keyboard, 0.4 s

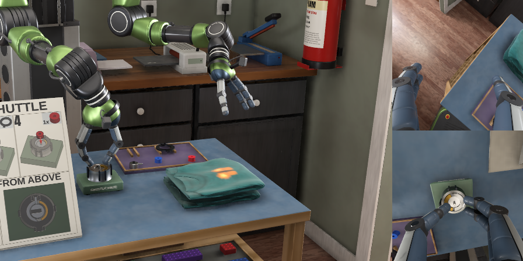R -223 561 1420, -10 99 -5, -92 -11 -37, 24, tips 0 -22 146, 12 19 147, -12 19 147. L 138 514 1748, 41 84 -35, -52 -10 -85, 126, tips 0 75 145, 12 -74 147, -12 -74 147. Base. Camera 1497, 1 32 95, 100 -3 0

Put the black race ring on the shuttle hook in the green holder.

R> r2 x1
